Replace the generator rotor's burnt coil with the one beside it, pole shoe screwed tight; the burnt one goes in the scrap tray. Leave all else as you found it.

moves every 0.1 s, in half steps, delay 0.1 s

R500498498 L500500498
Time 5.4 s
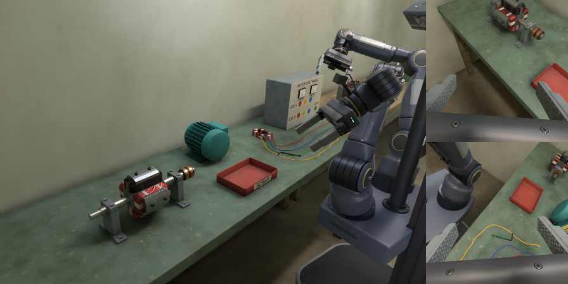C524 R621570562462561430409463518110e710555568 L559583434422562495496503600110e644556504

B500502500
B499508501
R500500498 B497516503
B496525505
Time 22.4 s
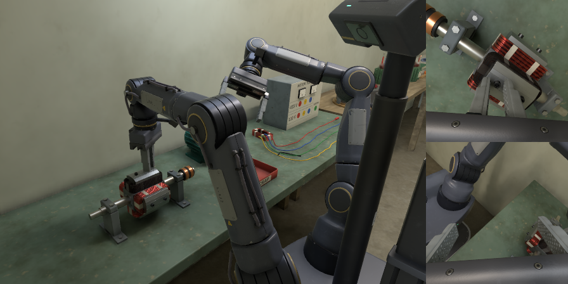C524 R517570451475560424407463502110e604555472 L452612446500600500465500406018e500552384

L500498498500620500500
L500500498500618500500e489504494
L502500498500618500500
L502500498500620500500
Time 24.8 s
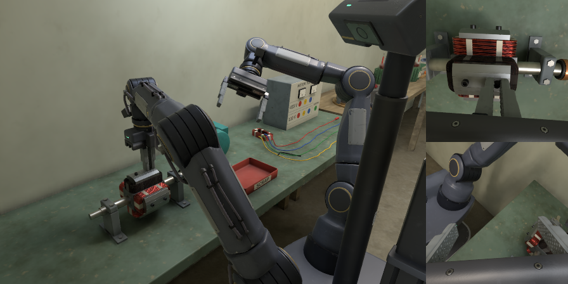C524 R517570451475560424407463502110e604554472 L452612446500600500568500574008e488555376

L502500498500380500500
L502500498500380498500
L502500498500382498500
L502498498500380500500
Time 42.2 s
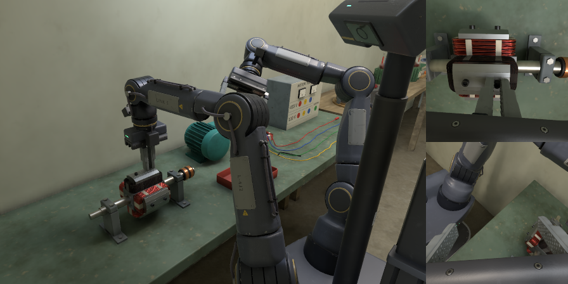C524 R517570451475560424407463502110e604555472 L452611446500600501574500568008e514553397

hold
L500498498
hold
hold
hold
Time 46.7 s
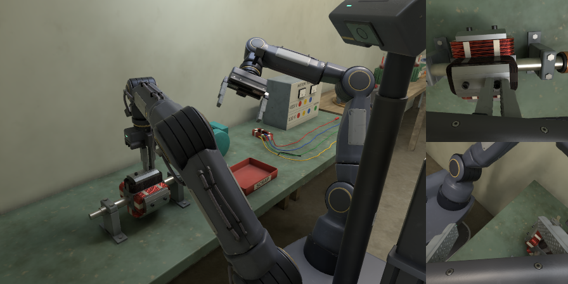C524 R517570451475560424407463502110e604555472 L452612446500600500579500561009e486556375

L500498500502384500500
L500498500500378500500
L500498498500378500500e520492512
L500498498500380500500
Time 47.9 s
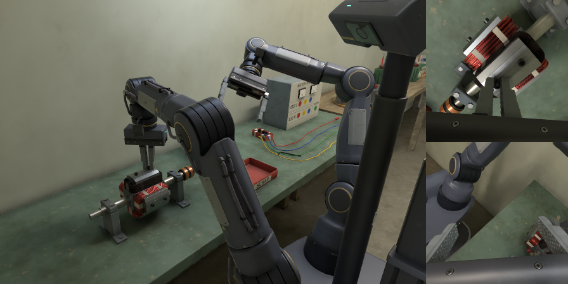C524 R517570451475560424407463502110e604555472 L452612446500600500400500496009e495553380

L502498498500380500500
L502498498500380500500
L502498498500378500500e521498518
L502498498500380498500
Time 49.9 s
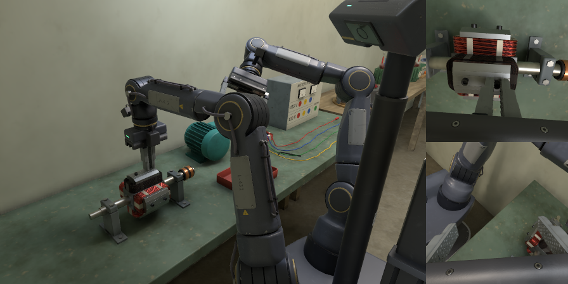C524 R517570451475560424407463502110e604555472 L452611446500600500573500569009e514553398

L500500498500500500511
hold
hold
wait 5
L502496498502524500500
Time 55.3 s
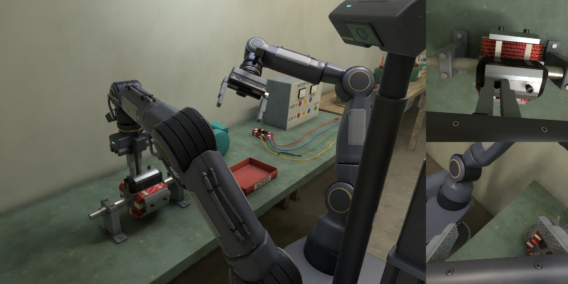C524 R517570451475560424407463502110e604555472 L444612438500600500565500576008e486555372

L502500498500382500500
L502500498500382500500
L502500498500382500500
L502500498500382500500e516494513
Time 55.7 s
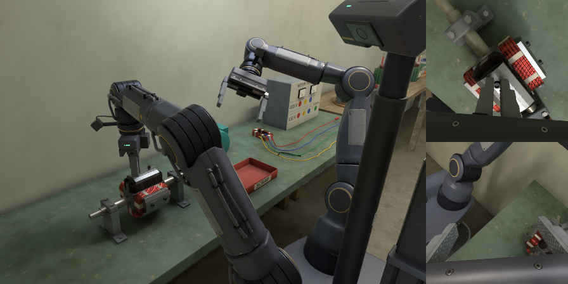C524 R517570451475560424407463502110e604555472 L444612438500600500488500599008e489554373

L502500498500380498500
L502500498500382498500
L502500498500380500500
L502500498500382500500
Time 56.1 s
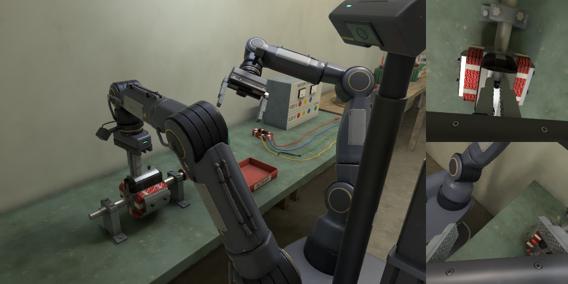C524 R517570451475560424407463502110e604555472 L444612438500600501417500556008e492553375

L502498498500380500500
L500498498500380498500
L500498498500382498500
L500498498500382500500
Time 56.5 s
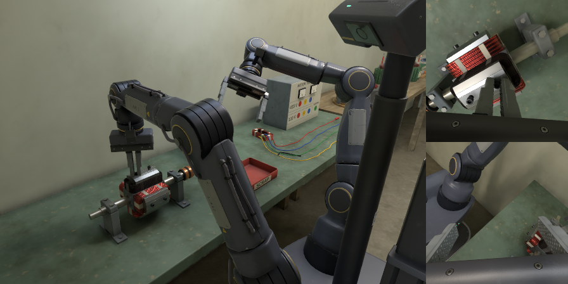C524 R517570451475560424407463502110e604555472 L444612438500600501403500474008e494553377

L500498498500380500500e519496519
L500498498500380500500
L500498498500380500500
L500498498500382500500
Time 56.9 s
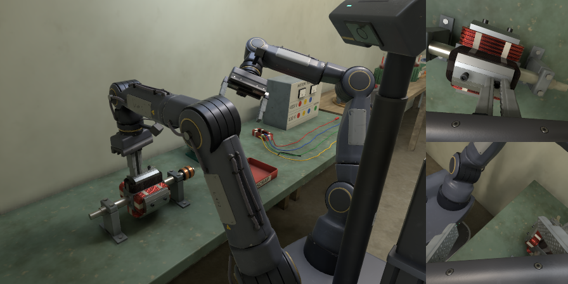C524 R517570451475560424407463502110e604555472 L444612438500600501456501410008e498552380

L500498498500382500500
L500498498500382500500
L500498498500380500500
L500498498500382500500
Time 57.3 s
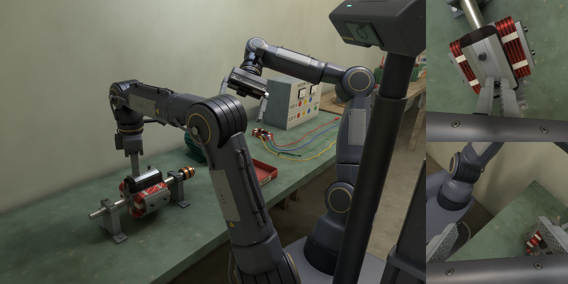C524 R517570451475560424407463502110e604555472 L444612438500600501539501408008e501551383

L500498498500382500500
L500498498500380500500
L500498498500380500500e521504530
L500498498500380500500
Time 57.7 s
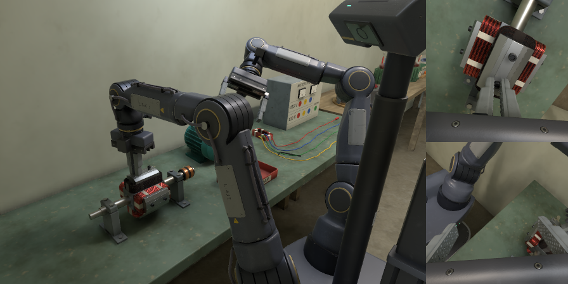C524 R517570451475560424407463502110e604555472 L444612438500600501595500469008e504552387

L500498498500382500500
L500498498500382500500
L500498498500382500500
L500498498500406500510
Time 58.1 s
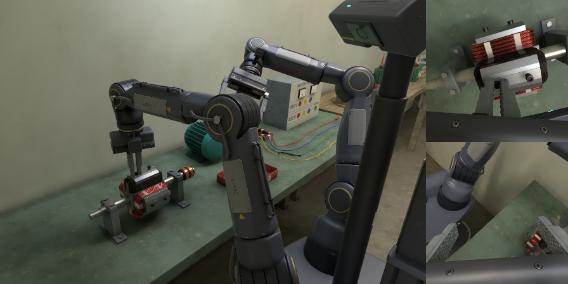C524 R517570451475560424407463502110e604555472 L444612438500600501586500550008e509553393

L500498498500450500509
hold
hold
hold
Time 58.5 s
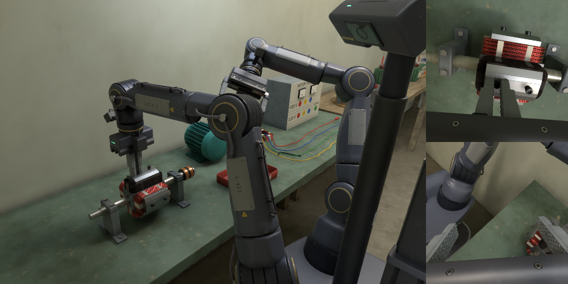C524 R517570451475560424407463502110e604555472 L444612438500600501565500576012e511553396

hold
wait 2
L502500498500548500500
L502500498500596500500
L501498496500620500500
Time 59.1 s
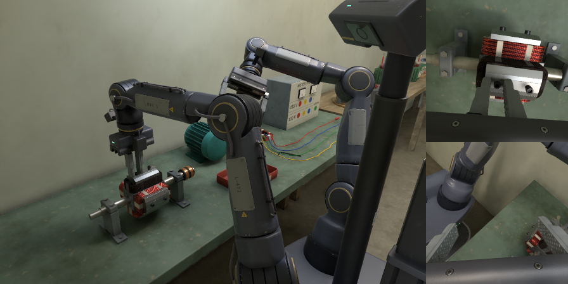C524 R517570451475560424407463502110e604555472 L444612438500600500574500568017e510553395

L500498498500618500500
L500498498500620500500
L502498498500620500500
L502498498502618500500
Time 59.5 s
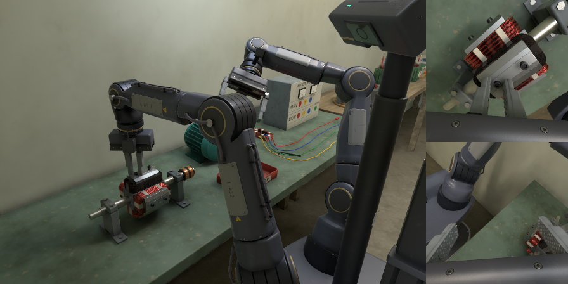C524 R517570451475560424407463502110e604555472 L444612438500600500599500489017e505552389

L500500498502620500500
L500500498500618502500
L502498500500620502500e488500490
L502498500500620500500
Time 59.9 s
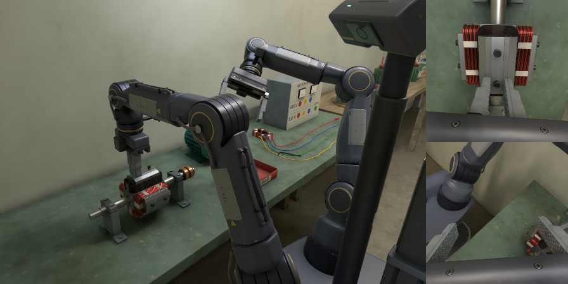C524 R517570451475560424407463502110e604555472 L444612438500600500557500418017e501551384

L500498498500618500500
L501498496500618500500
L502498498500620500500
L502500500500618500500
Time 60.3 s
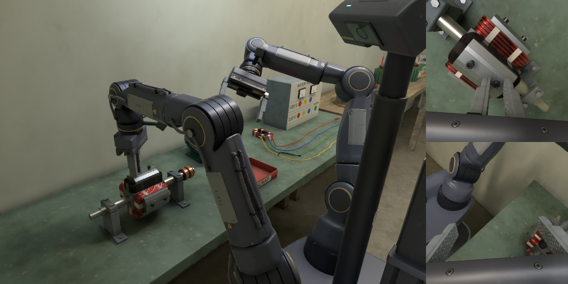C524 R517570451475560424407463502110e604555472 L444612438500600500475500403017e498552381

L500500498500616500500
L500498498500618500500
L502498498500618500500
L502498498500620502500
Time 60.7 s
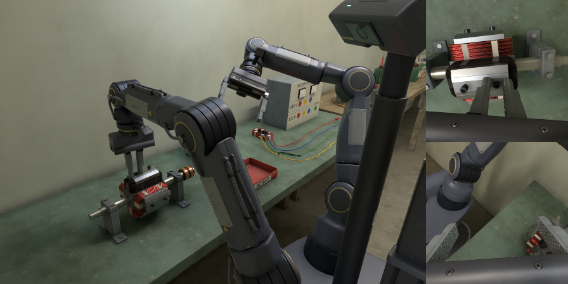C524 R517570451475560424407463502110e604555472 L444612438500600500411500454017e495552378

L502500498500618500500
L500500498500620500500
L500498498500620500500
L502498498502620500500
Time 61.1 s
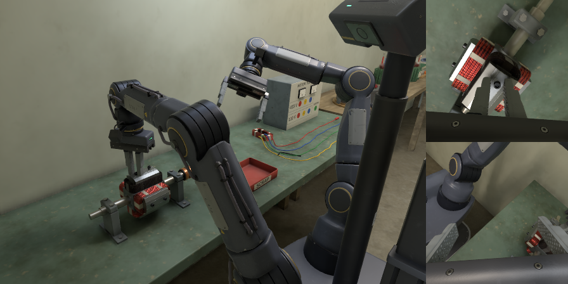C524 R517570451475560424407463502110e604555472 L444612438500600500407500537017e492553376

L502498500502620500500e493502495
L500500500500620502500
L502498500500618502500
L502498498500620500500
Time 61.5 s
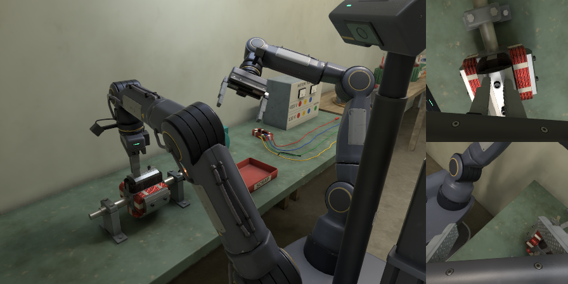C524 R517570451475560424407463502110e604555472 L444612438500600500466500594017e490554374

L502498498500618500500
L500500498500620500500
L500500498500610500483
L500498498500572500500
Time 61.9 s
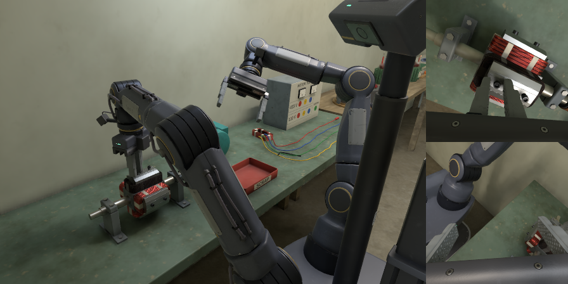C524 R517570451475560424407463502110e604555472 L444612438500600500549500587017e487555372

L502498498502530500500
hold
L500498498500492500500
L500498498500452500500
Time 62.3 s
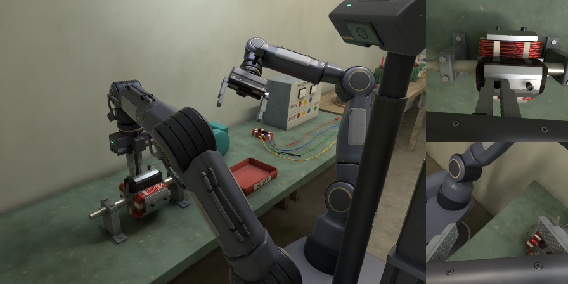C524 R517570451475560424407463502110e604555472 L444612438500600501574499567008e486555371

L500498498500408500500
L502498498500384500500
L502498498500380500500
L502498498500380500500
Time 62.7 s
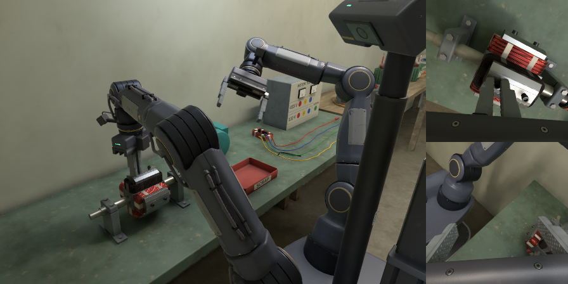C524 R517570451475560424407463502110e604555472 L444612438500600501530499595008e488555372

L502498498500382500500
L502498498500380498500
L502498498500382498500e515496517
L502498498500380500500
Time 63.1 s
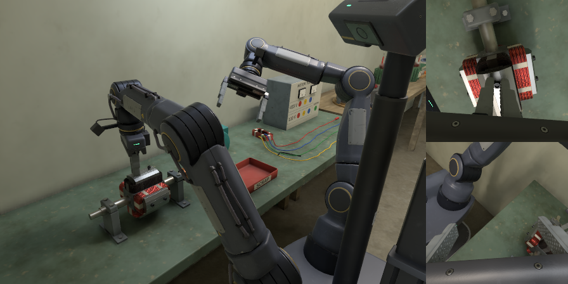C524 R517570451475560424407463502110e604555472 L444612438500600501448499585008e490554374

L500498498500382500500
L500498498500380498500
L500498498500382498500
L500498498500384500500
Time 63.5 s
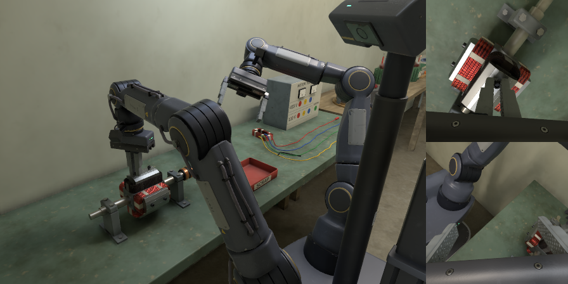C524 R517570451475560424407463502110e604555472 L444612438500600501401500516008e493553376

L500498498498382500500
L500498498498380500500
L500498498500382500500
L500498498500380500500
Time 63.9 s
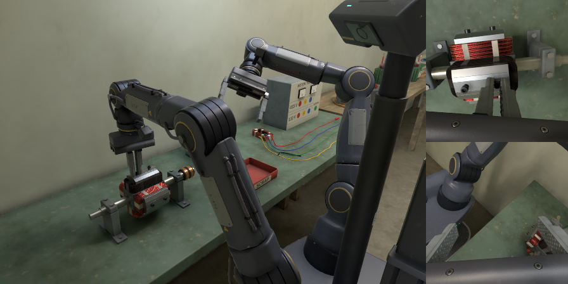C524 R517570451475560424407463502110e604555472 L444612438500600500423500437008e496552379

L500498498500380500500
L500498498500384500500e519498519
L500498498500380500500
L500498498500380500500
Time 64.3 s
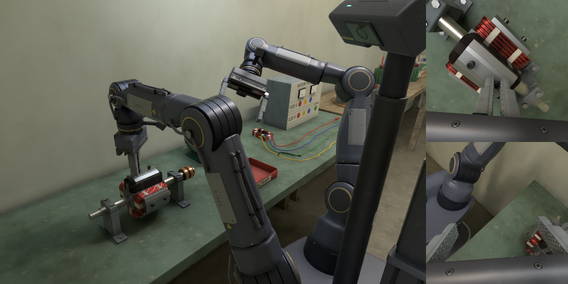C524 R517570451475560424407463502110e604555472 L444612438500600500496500400008e499552382

L500498498500382500500
L500498498500380500500
L500498498500380500500
L500498498500380500500
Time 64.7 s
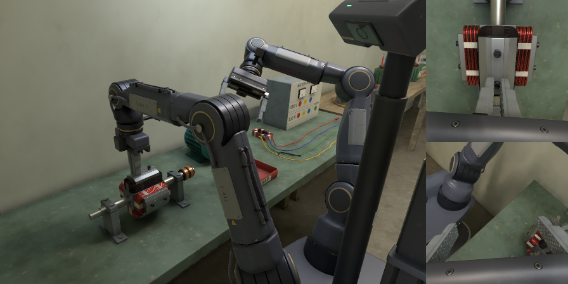C524 R517570451475560424407463502110e604555472 L444612438500600501573500432008e503551385

L500498498498382500500
L500498498498382500500e523506532
L500498498500382500500
L500498498500380500500
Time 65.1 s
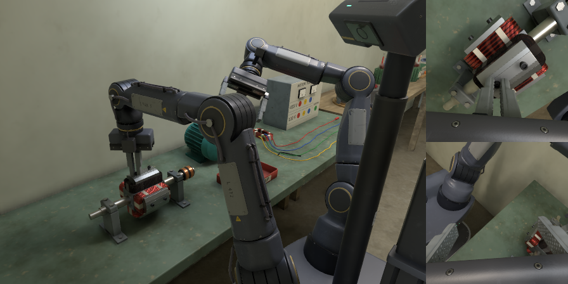C524 R517570451475560424407463502110e604555472 L444612438500600500600500510008e506552390

L500498498500388500510
L500498498500428500509
L500498498500472502500
hold
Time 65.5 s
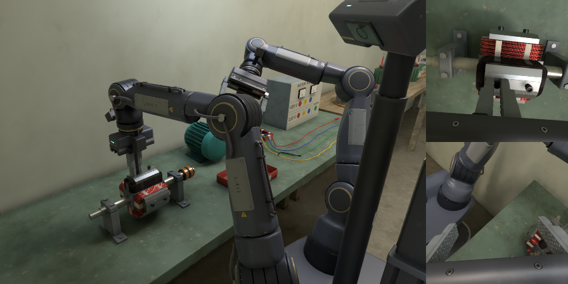C524 R517570451475560424407463502110e604555472 L444612438500600501567499574008e510553395

L502498498
hold
hold
hold
L502498498500546500500
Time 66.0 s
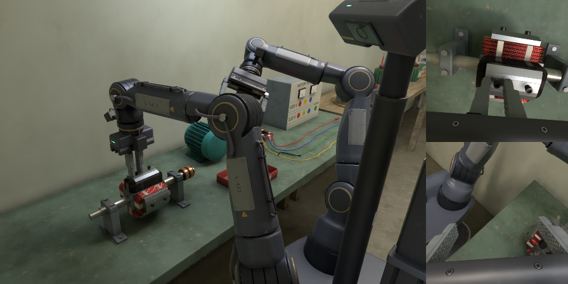C524 R517570451475560424407463502110e604555472 L444612438499600501566500575017e511553396

L500498498500594500500
L500500498500618500500
L500500498500618500500
L502498498500620500500
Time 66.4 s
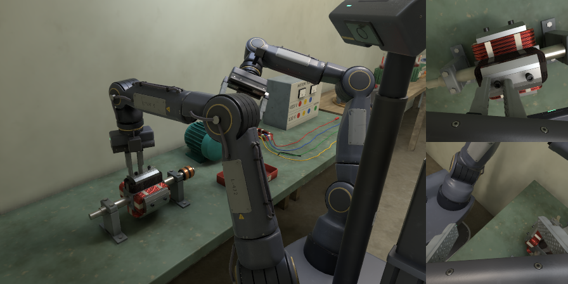C524 R517570451475560424407463502110e604555472 L444612438500600501595500531017e508552392

L500498498500618500500
L500498498500618500500
L500498498500618500500
L502498498500620500500
